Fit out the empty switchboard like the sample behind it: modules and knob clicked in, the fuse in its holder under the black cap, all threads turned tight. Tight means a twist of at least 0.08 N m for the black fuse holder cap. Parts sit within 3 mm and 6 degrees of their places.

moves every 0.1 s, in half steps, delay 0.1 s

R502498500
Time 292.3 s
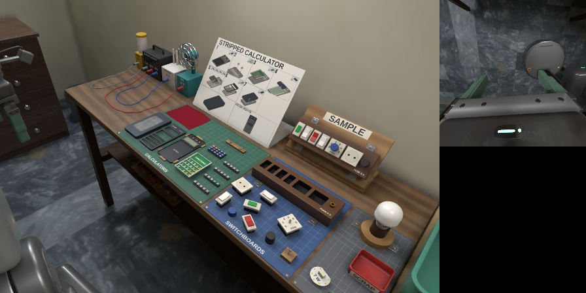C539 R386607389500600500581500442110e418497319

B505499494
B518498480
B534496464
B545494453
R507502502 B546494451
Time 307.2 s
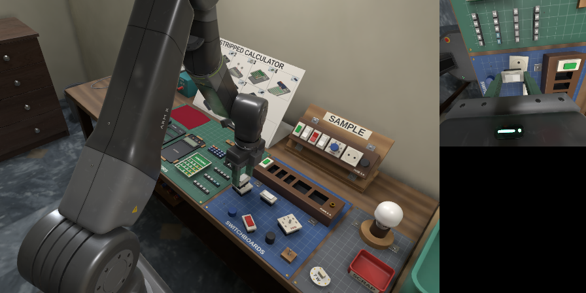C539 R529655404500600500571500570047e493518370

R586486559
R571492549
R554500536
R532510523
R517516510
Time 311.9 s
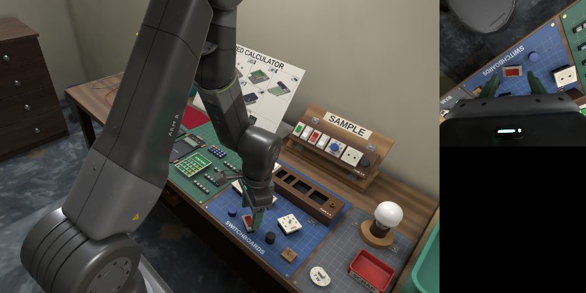C539 R530659372500600500472500596063e500514360

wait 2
R500518500
R500534500
R498532500
R498516499500500500473
R498506499
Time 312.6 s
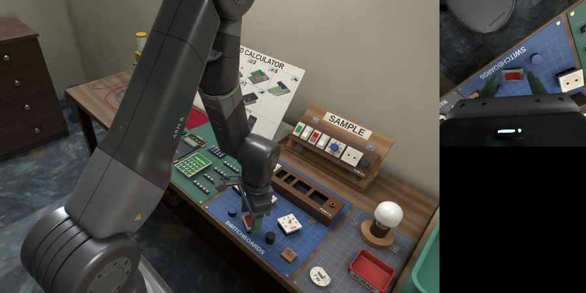C539 R530665373500600500473500596063e503518363

R500500498
hold
R502496501500502500500
R510482516500512500500
R523468536500528500500
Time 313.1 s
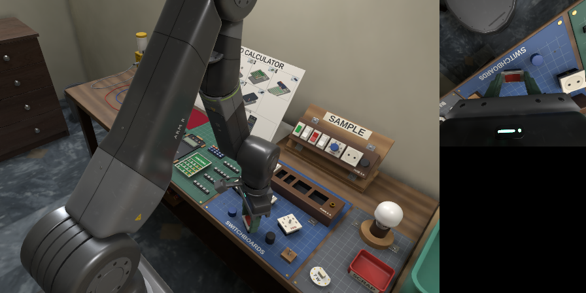C539 R530666373500600500473500596047e503519364

R542462564500548500500
R557462589500562500500
R566464601500570500500
R566464603500574500500
R562464596502572500500
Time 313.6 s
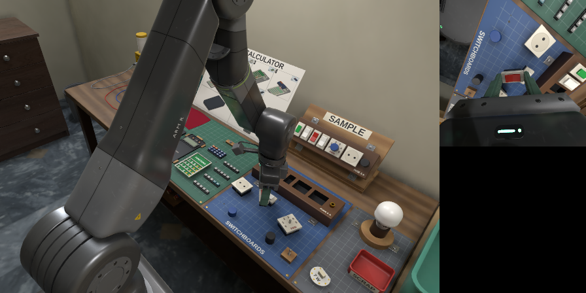C539 R543656392500600499519501598047e502519365

R558470587502564500500
R548486573500554500500
R536504557500542500500
R520516532501524498500
R507522511501510498500
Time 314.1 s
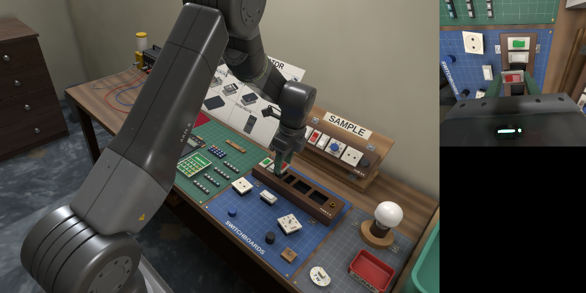C539 R557651414499600499568501573047e507528372

R500514502
hold
R500498498
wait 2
R499502496
R497506497
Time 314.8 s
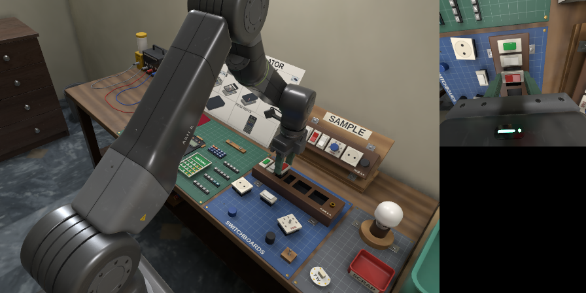C539 R558655416500600500571500570047e508530374

R498512499
R498516499
R500512498
R500506498
hold
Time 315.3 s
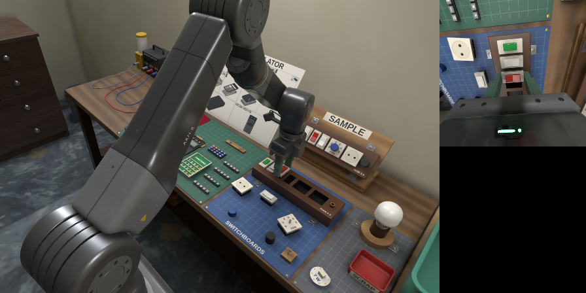C539 R558657416500600500571500570047e509532375

hold
R500516498
R500526498
R500528498
R497530497
R497528497
